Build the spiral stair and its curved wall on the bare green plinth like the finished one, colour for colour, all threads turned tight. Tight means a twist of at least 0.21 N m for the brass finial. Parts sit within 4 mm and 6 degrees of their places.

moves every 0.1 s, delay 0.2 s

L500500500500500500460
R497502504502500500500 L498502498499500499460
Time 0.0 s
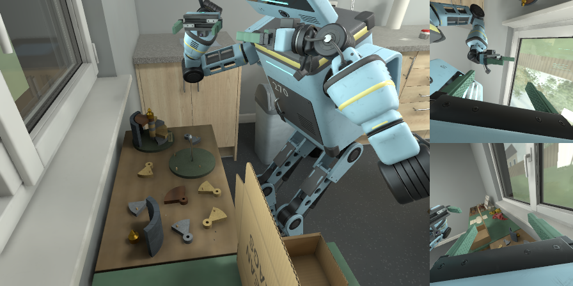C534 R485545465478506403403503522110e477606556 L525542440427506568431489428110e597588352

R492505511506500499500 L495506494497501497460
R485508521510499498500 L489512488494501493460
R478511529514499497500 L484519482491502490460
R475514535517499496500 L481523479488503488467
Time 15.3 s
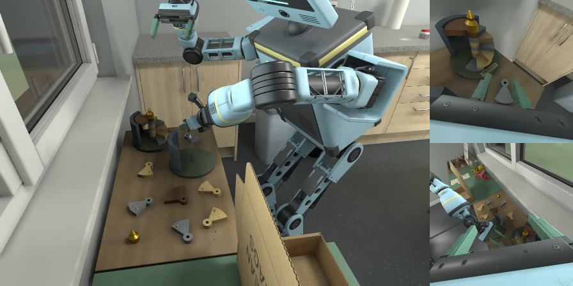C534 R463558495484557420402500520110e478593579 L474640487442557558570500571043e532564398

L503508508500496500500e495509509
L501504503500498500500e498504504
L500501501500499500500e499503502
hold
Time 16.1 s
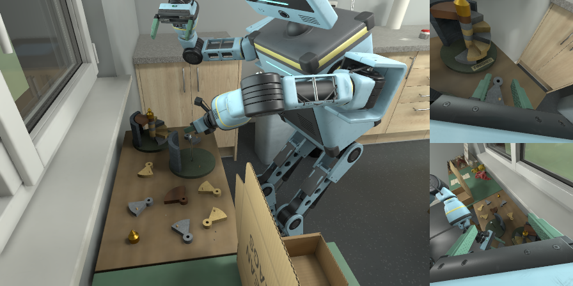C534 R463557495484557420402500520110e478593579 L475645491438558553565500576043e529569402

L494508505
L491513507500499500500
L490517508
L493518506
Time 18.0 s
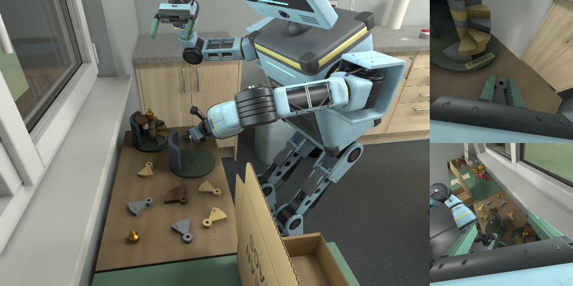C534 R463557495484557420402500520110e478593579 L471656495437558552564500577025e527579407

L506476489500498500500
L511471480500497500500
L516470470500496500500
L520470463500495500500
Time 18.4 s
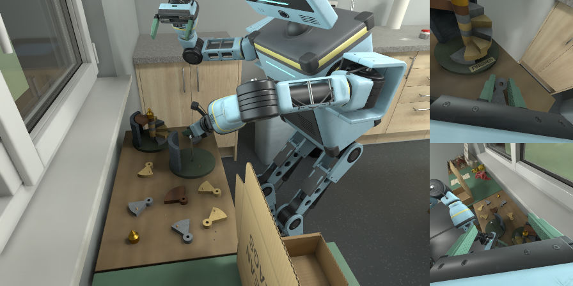C534 R463557495484557420402500520110e478593579 L472647491436557551562500578027e529570402

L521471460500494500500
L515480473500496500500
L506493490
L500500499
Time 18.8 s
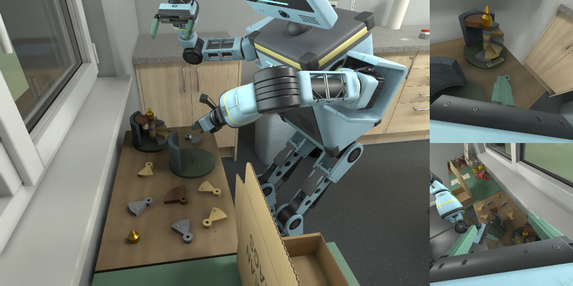C534 R463557495484557420402500520110e478593579 L481634476432557546556500583000e538559389

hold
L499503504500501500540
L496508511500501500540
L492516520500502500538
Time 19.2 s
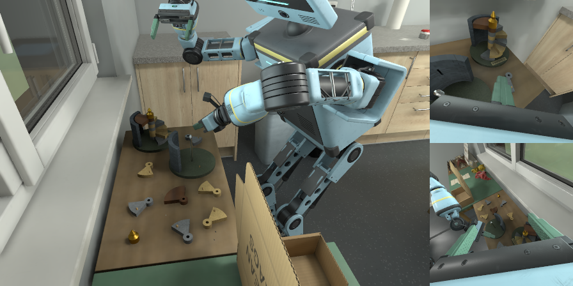C534 R463558495484557420402500520110e478593579 L482634475432557546556500583000e538559390

L489522528500504500500
L489522528500504500500
L492516521500503500500
L496509513500502500500
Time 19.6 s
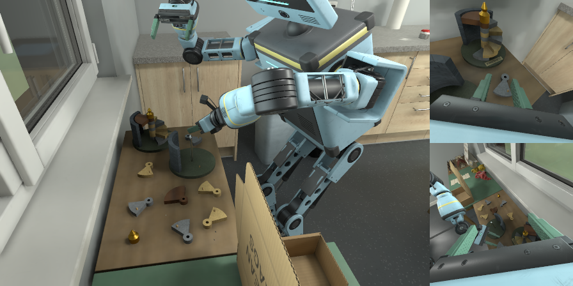C534 R463558495484557420402500520110e478593579 L478641485434557549560500580044e531567398

L498505507
hold
hold
L500500500
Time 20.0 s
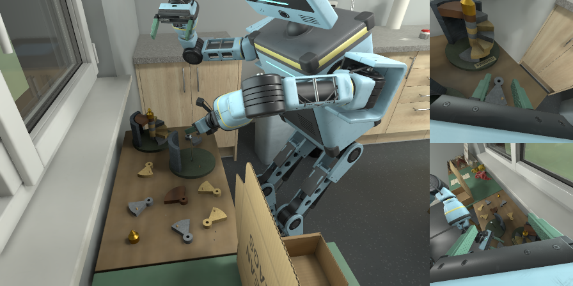C534 R463557495484557420402500520110e478593579 L476645490435557550561500579044e529570401

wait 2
L497503502
L494507505
L492513507
L491516508
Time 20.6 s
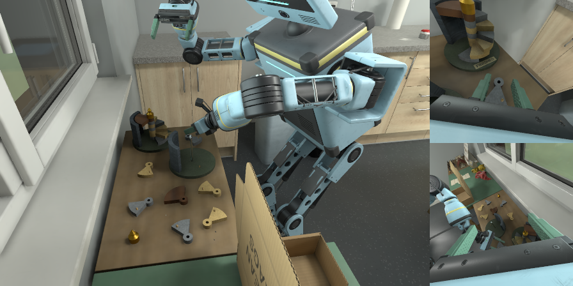C534 R463557495484557420402500520110e478593579 L475647491435557550561500579044e529571403

L492516505
L496515503
L499511501
L500507500
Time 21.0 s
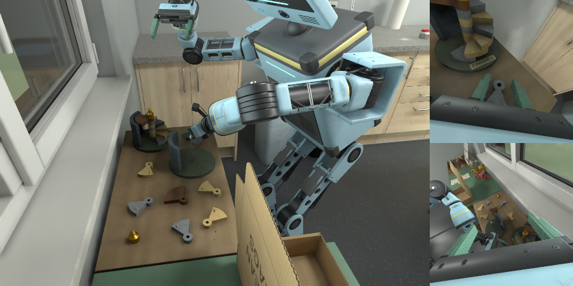C534 R463557495484557420402500520110e478593579 L471653493435558550561500579044e527578406

hold
hold
L500500500500500500460
L500500500500500500460
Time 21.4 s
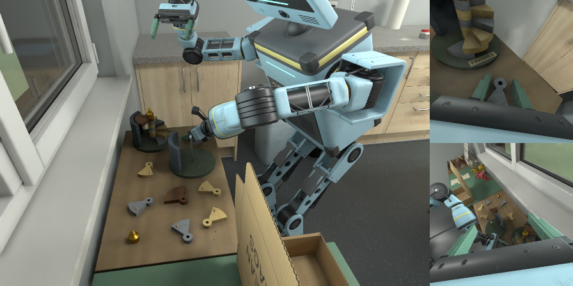C534 R463557495484557420402500520110e478593579 L471655493435557550561500579044e527579406

L500500500500500500460
hold
L500499500
L500496500
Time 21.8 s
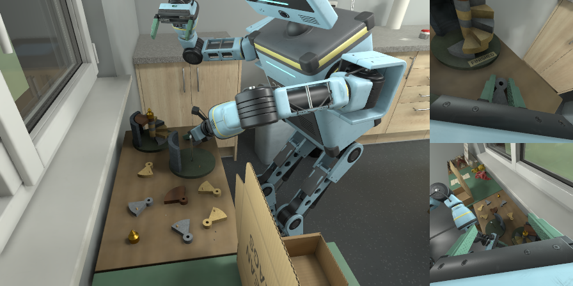C534 R463557495484557420402500520110e478593579 L471655493435557550561500579025e527579406

L501490499
L503482494
L506476488
L512473478500499500500
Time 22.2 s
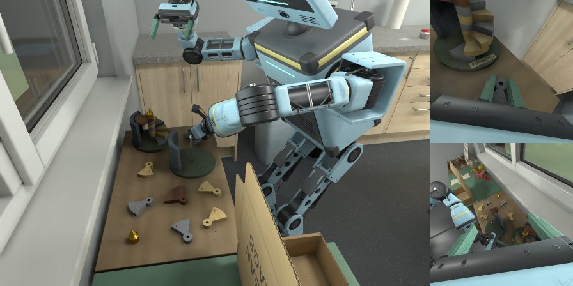C534 R463558495484557420402500520110e478593579 L472651492435557550561500579025e527575405

L518473468500498500500
L521474462500498500500
L522475460500498500500
L522475459500498500500
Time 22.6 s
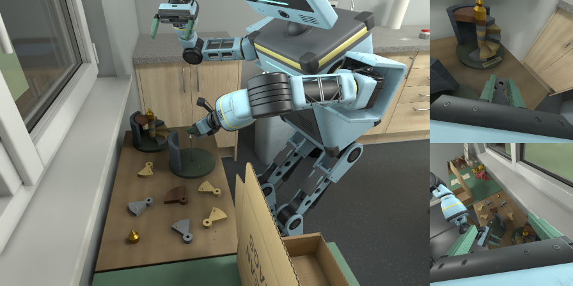C534 R463557495484557420402500520110e478593579 L479639480434557549559500580025e535564392

L522475459500498500500
L522477460500498500500
L521478463
L518481467500499499500
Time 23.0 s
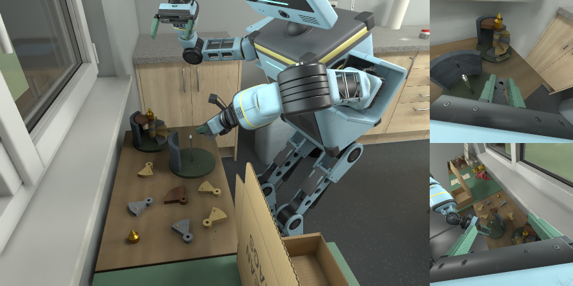C534 R463557495484557420402500520110e478593579 L489628462432557547557500582025e550554377

L515485472500498499500
L510490480e526495484
L506494488e518502487
L503497494
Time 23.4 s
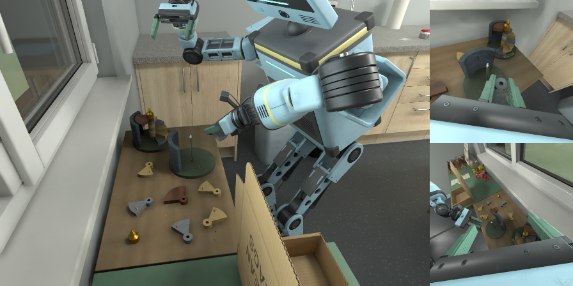C534 R463557495484557420402500520110e478593579 L496621449432557545555500584025e565548368

L501498497
hold
L500500500
hold
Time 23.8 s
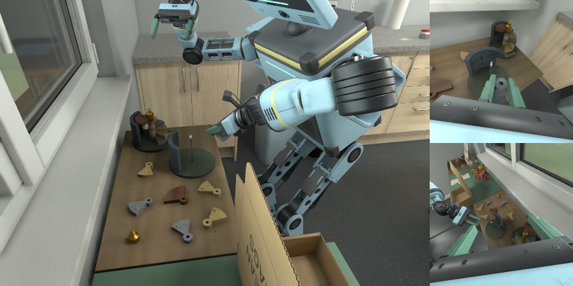C534 R463557495484557420402500520110e478593579 L497620448432557545555500583025e568548366

hold
L493501501
L486501503500499500500
L477501504
L470501505500498500500
L468502505
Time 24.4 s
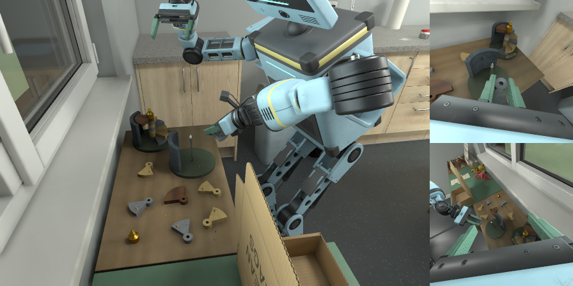C534 R463557495484557420402500520110e478593579 L493621449431557545554500584025e563548369

L470503505500499501500
L479504503500499501500
L489506501500499500500
L496508500
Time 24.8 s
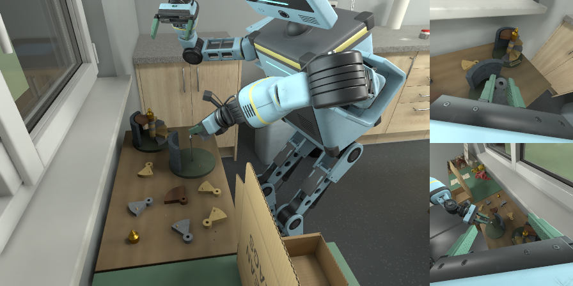C534 R463558495484557420402500520110e478593579 L480622451430557544553500585025e555549374

L499511500
L500517500
L500525500
L500532500
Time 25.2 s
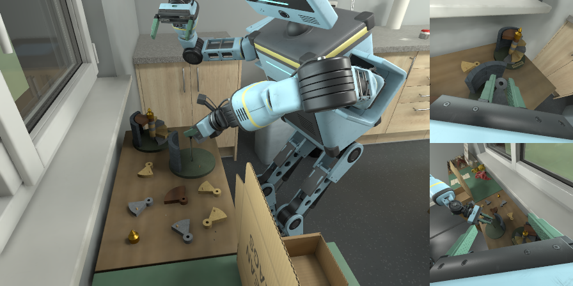C534 R463557495484557420402500520110e478593579 L478626451430557543552500585025e553554374

L500537500
L500539500
L500536500
L500527500
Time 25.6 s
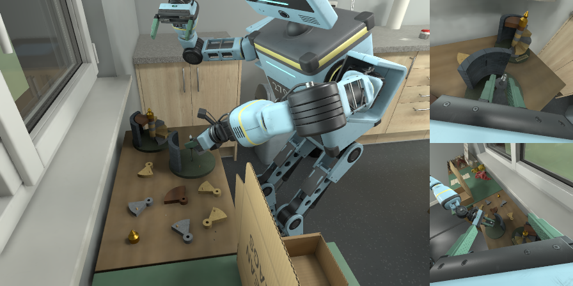C534 R463557495484557420402500520110e478593579 L478641451430557543552500585025e550569373

L501518500
L501511500
L500506500
hold
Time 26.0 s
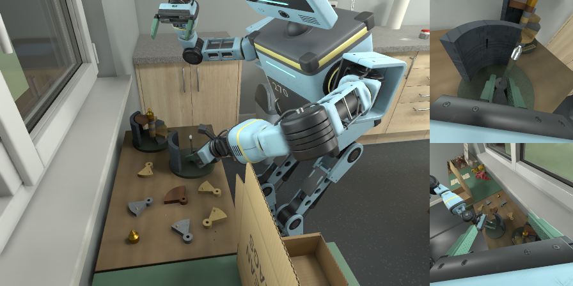C534 R463557495484557420402500520110e478593579 L478652451430557543552500585025e550578372

hold
L500501500500500500511
hold
hold
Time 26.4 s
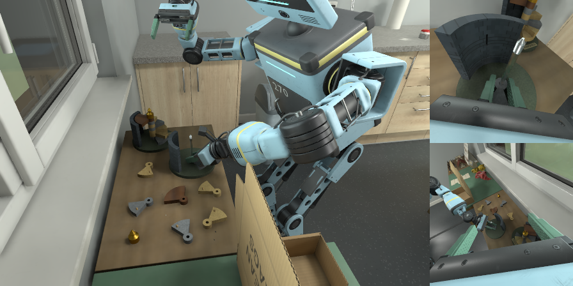C534 R463557495484557420402500520110e478593579 L478652451430557543552500585027e550579372

hold
L501499500
L503498498
L506495496
L511490493
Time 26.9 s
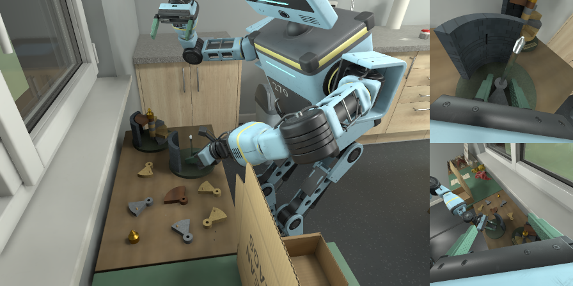C534 R463557495484557420402500520110e478593579 L478652451430557543552500585036e550578372

L516485489
L520480486500501500500
L521474485500502499508
L513468488499505498500
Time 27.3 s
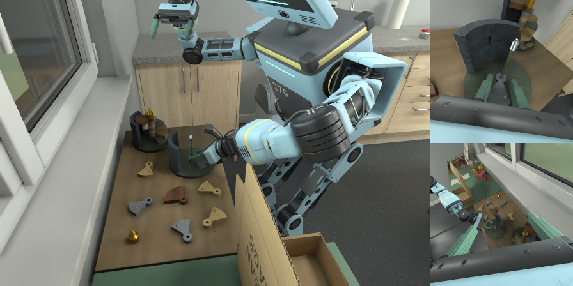C534 R463557495484557420402500520110e478593579 L485646446430557543553500585036e557573367

L503463492498509498500
L491459496498513497500
L482459499497515496500
L474466499496515496500
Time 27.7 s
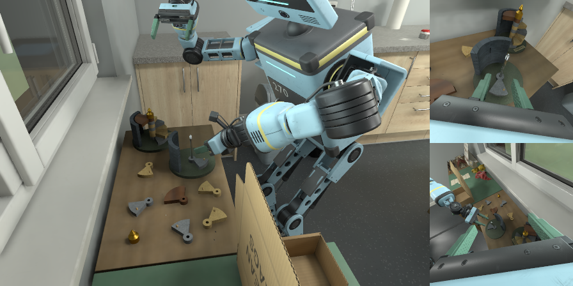C534 R463557495484557420402500520110e478593579 L487630442438560550563500578044e563553368

L468476498496516496500
L463488497497517497500
L459496497496517497500e469510523
L459502497496516497500e467524518
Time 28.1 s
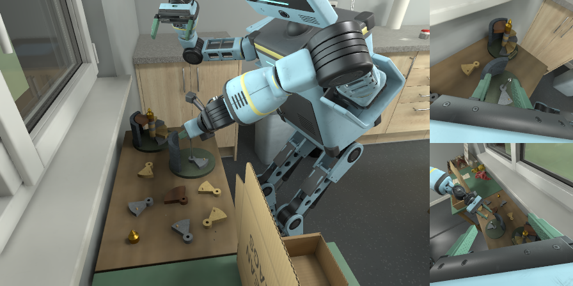C534 R463557495484557420402500520110e478593579 L471619441457566561582500557044e555538381

L459505496496515498500e468534515
L461513496497512499500e469543514
L464521496498508499500e472549514
Re500501500 L468531497499504500500e476551515
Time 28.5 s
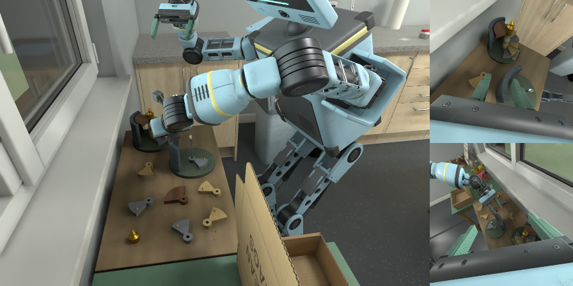C534 R463558495484557420402500520110e478593579 L456621440472571565591500540044e541552389

L473538499e480547518
L481539503e485540518
L488536506
L493526505
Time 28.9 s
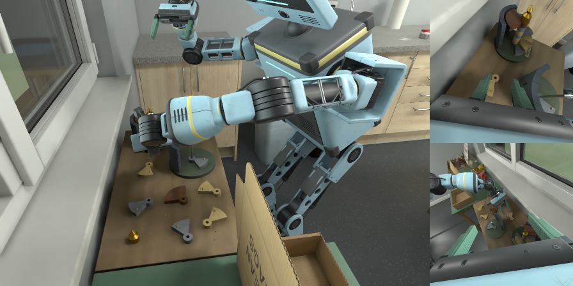C534 R463557495484557420402500520110e478593579 L444638440475572565593500537044e531573397

L497517504
L498507502
L499504502
hold
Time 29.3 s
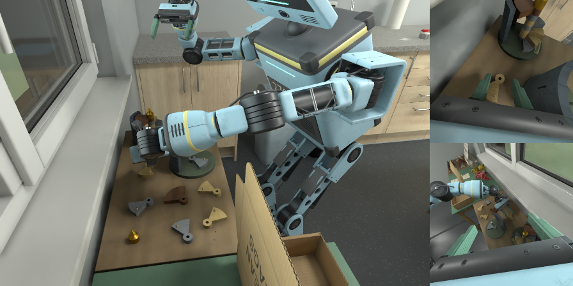C534 R463557495484557420402500520110e478593579 L443645442474571565593500537044e529580400

hold
L500500499
hold
hold
L499503503
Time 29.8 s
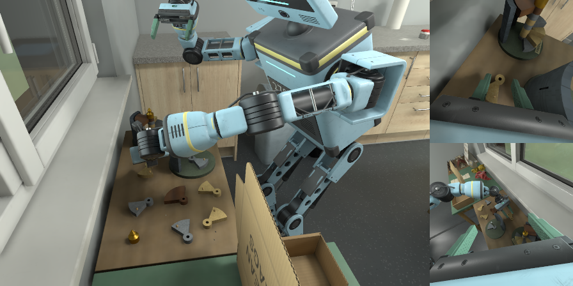C534 R463557495484557420402500520110e478593579 L442645442474571565593500537044e529580400

L498506506499500499500
L497511510
L497515513
L497517510500499500500
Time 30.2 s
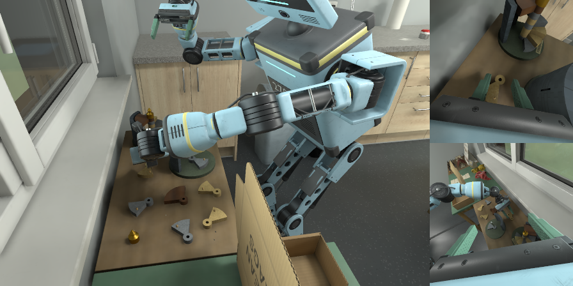C534 R463557495484557420402500520110e478593579 L442647443474572564593500537044e528582403

L498515505
L500511501
L500507501
L500504501
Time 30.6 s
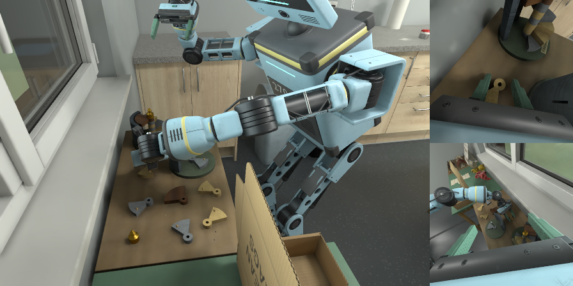C534 R463557495484557420402500520110e478593579 L441654447474572564592499538044e527588407

hold
hold
L500500499500500500460
L500500499500500500460
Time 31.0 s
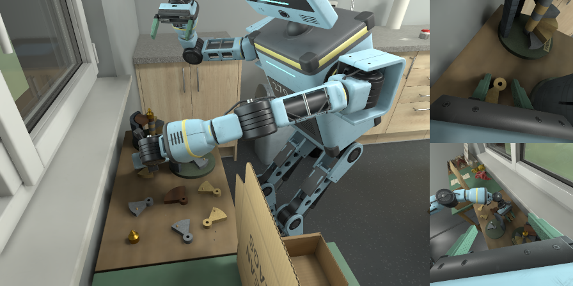C534 R463557495484557420402500520110e478593579 L441655447474572564593500538044e527588407

L500500500500500500464
hold
L500500500
L500496500
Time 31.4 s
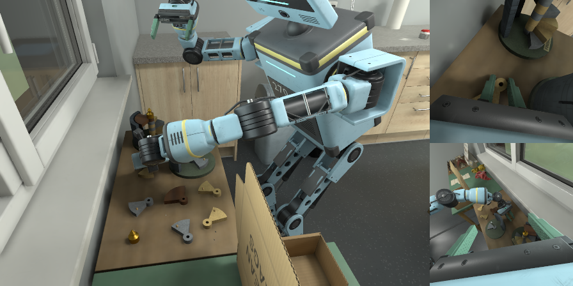C534 R463557495484557420402500520110e478593579 L441655447474572564593500538025e527588407

L500491500
L498481501500498500500
L496473503500495500500
L494468504500490500500
L492465506500486500500
